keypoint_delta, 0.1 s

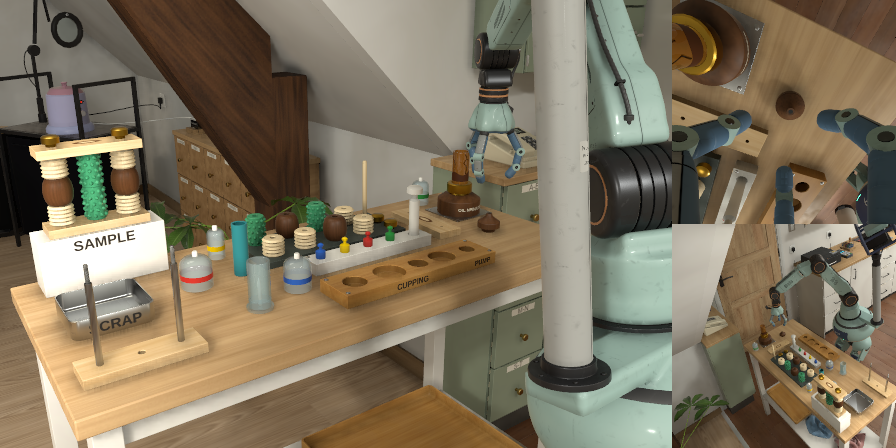R 322 352 1354, 0 100 0, 44 0 -90, 68, tips 0 -42 146, 36 21 146, -36 21 147. Base. Camera 482, 0 33 95, 100 1 0

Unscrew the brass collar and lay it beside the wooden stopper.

R491460529501500504500500494t500500500i500501500m500500500
